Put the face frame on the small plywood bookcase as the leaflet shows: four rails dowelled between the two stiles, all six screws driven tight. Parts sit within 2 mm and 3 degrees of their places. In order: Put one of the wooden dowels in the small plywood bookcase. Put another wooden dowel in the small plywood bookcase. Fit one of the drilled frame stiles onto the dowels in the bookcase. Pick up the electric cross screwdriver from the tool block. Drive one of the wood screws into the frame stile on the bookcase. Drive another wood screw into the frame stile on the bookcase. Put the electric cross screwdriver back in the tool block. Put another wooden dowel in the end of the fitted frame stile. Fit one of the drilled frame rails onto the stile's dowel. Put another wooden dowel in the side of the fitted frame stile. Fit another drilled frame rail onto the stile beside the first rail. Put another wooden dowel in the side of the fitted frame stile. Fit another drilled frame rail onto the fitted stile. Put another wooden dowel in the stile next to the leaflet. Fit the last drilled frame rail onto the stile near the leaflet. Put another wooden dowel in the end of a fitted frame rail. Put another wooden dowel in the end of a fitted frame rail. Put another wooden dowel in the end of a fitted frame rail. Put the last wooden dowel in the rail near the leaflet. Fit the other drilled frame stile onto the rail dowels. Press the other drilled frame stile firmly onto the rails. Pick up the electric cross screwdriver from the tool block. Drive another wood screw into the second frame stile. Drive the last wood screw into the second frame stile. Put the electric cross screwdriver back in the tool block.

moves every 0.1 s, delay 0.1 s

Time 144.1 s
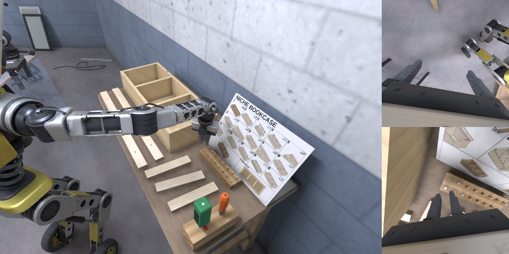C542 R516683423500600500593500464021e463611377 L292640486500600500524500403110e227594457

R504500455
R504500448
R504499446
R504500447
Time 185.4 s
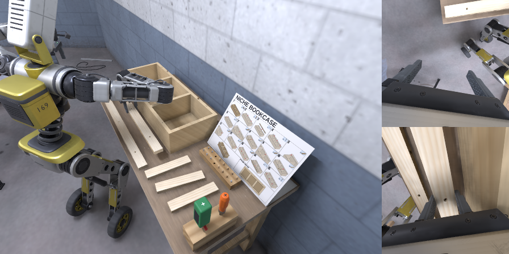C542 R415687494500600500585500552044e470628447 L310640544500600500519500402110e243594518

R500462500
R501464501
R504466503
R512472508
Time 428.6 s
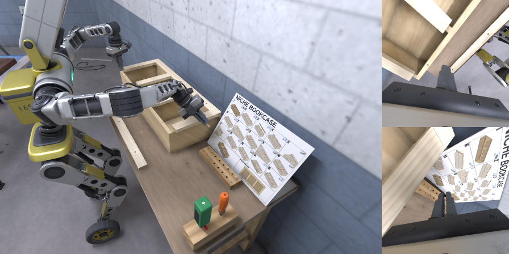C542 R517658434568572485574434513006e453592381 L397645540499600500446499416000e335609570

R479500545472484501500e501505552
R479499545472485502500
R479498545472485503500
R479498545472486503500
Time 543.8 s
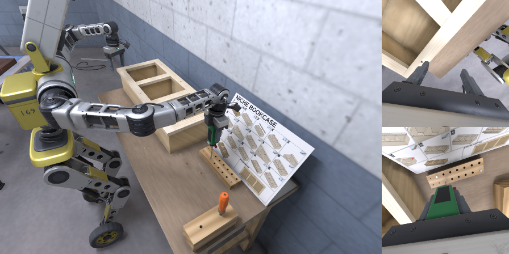C542 R525661411500600500546500411042e462608375 L393644538496600497453495412077e329605562

R500495500
R500488500
R500481500
R500478500
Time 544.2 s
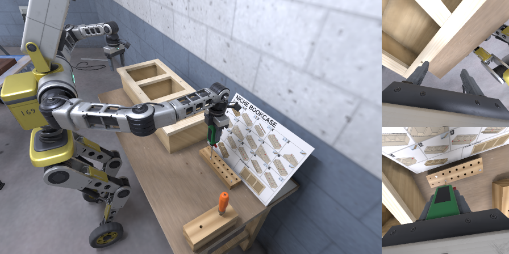C542 R525659411500600500546500411042e462607376 L393644538496600497453495412077e329605562

R500478500
R499481501
R499485501
R500491500
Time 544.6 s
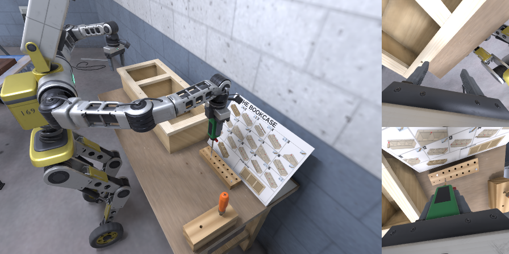C542 R525651411500600500546500411042e462604376 L393644538496600497453495412077e329605562

hold
hold
hold
R498492503
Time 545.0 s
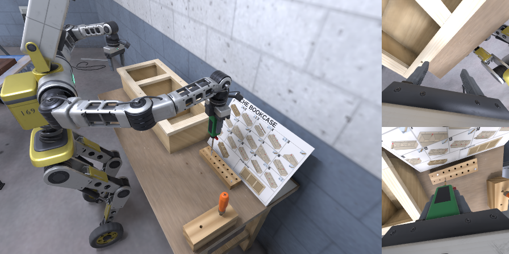C542 R525649411500600500546500411042e462603377 L393644538496600497453495412077e329605562

R496482507
R492468514e498482507
R489458519
R488452522
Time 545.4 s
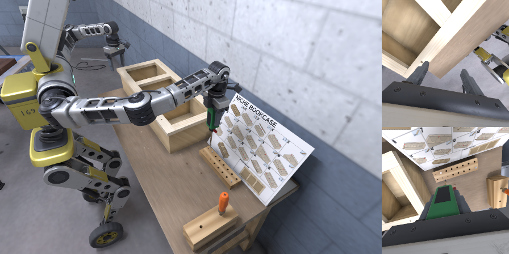C542 R523639415500600500546500411042e462599378 L393644538496600497453495412077e329605562

R487453524
R484462530
R480473536
R477485543
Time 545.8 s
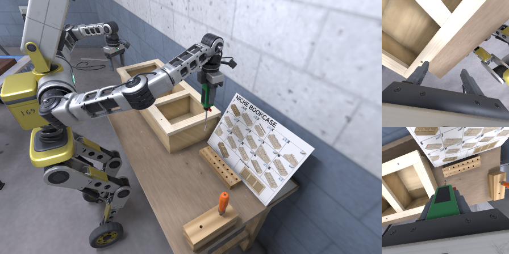C542 R516621427500600500546500411042e461590387 L393644538496600497453495412077e329605562

R475494547e497494519
R473499550e497495522
R473498551e495496526
R473497551e494497531
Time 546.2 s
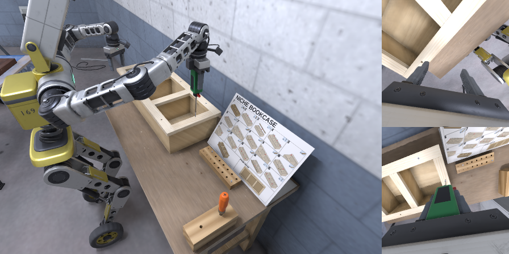C542 R505619448500600500546500411042e460588396 L393644538496600497453495412077e329605562

R473496550e491497533
R474493547e488495536
R477490543e485494537
R483490532e486494530
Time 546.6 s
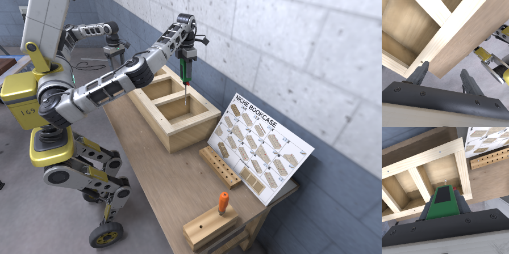C542 R493617469499600500546500411042e456586411 L393644538496600497453495412077e329605562

R489493520500500499500e489496519
R495496509
hold
hold
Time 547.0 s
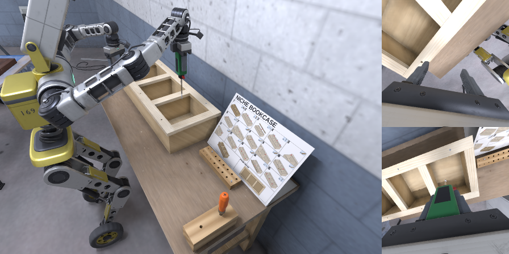C542 R489615477500600500546500411042e451584421 L393644538496600497453495412077e329605562

hold
hold
B500500501
B500500507
B500500518
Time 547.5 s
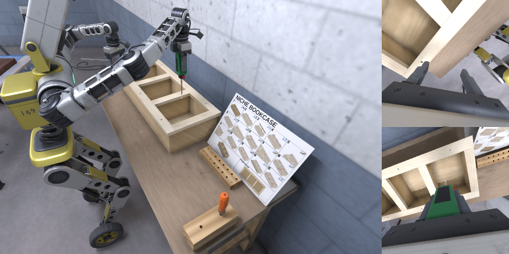C542 R489615477500600500546500411042e451584421 L393644538496600497453495412077e328605562

B500500530
R499499501 L498500501 B500500542
R499499501 B500500552
B500500561
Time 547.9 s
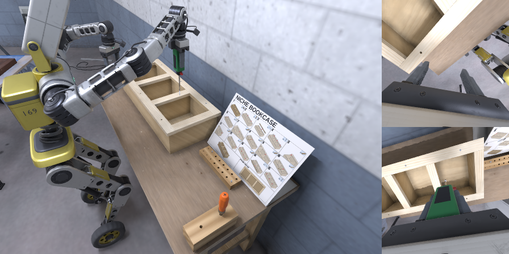C542 R485615489500600500553500415042e452584429 L384644541496600497461495408077e317605560

B500500568
R499498501 B500500573
L499500500 B500500575
B500500575
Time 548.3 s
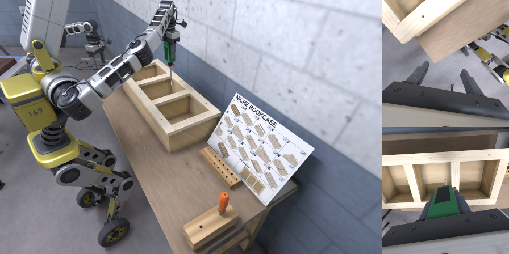C542 R471615514500600500569500428042e451584450 L361644545497600496480495402077e292605550

B500500573
B500500570
B500500564
R500499499 B500500555
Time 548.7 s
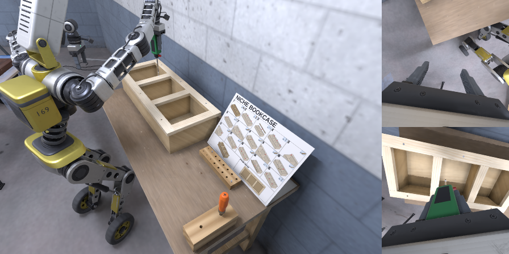C542 R450615539500600500584500445042e444584471 L336644544498600495503495400077e268605533

B500500546
L501500500 B500500535
R501499499 L501500500 B500500523
B500500511
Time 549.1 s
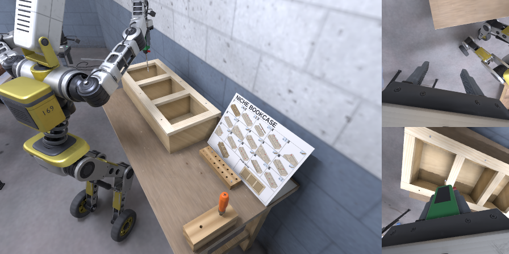C542 R433615552501600500591500458042e438584484 L320644541499600495517495402077e254605520

R502499499 L501500500 B498500510
L501500500 B495500522
R499499500 B491500539
R497498500 L498500499 B488499553
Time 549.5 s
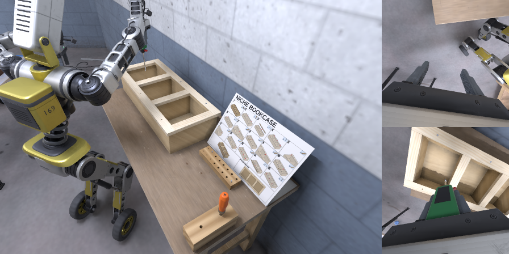C542 R428615554500600500593500462042e436584487 L315644538499600495522495403077e250605514

B487499561
L499499499 B487499561
R500499500 B489500554
B491500541
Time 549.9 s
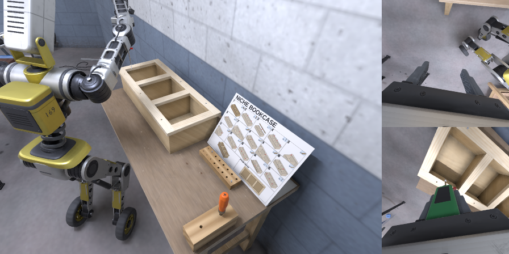C542 R401615561500600500598500481042e420584497 L293644523500600495540495409077e233605484

L501500501 B495500524
R502500500
R503500500 L502500501
hold
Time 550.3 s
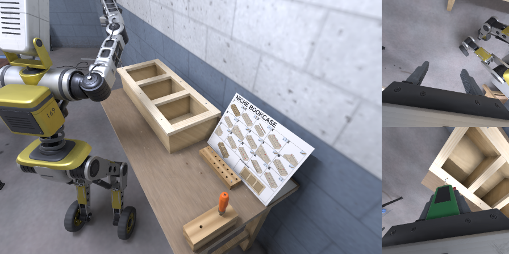C542 R392615562501600500599499487042e417584499 L287644517500600495546495411077e230605478

hold
hold
hold
hold
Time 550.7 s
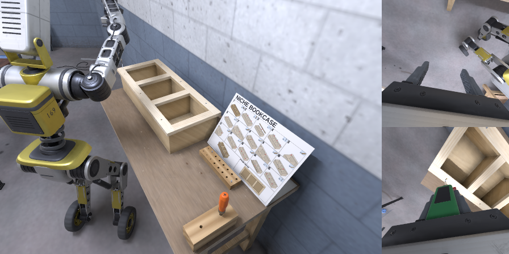C542 R393615562500600500599500487042e417584499 L287644518500600495546495411077e231605479

R501502499
R502506499
R502508499
R501507499
R501503499
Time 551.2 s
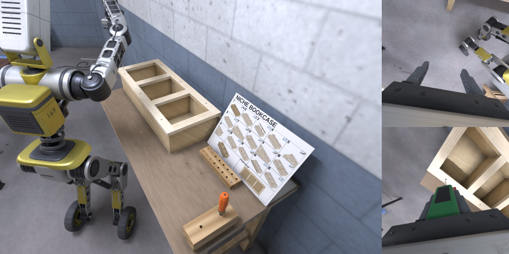C542 R393618562500600500599500487042e421586499 L287644518500600495546495411077e231605478

hold
R500499500
hold
hold
R500501499
